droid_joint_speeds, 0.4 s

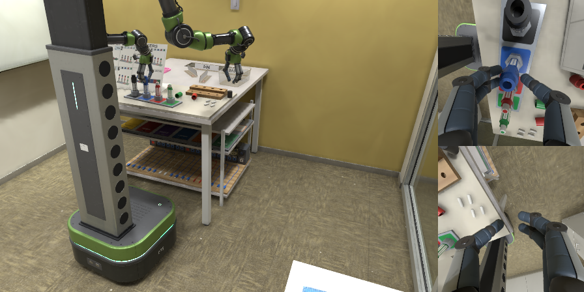R joints 33 12 79 38 -103 76, 483 -404 937, 0 0 -100, -25 -97 0, 24, tips 0 -21 145, 12 20 147, -12 20 147. L joints -23 -10 96 -16 -58 -151, 407 104 882, -14 2 -99, 99 2 -13, 30, tips 0 25 145, 12 -23 147, -12 -22 146. Torso joints 807. Base. Camera -1124 -1146 1437, 80 40 -45, 46 -89 2

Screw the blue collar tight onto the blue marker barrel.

[0.00, -0.01, 0.01, 0.00, 0.00, 0.00, 0.81, 0.000, 0.000, 0.000, 0.000, 0.000, 0.000, 0.000, 0.000, 0.000, 0.03, 0.11, -0.08, -0.33, -0.84, 1.85, 0.74, 0.000, 0.003, 0.000, 0.000, -0.005, 0.000, 0.000, -0.005, 0.003, 0.000, 0.000, 0.000, 0.000]
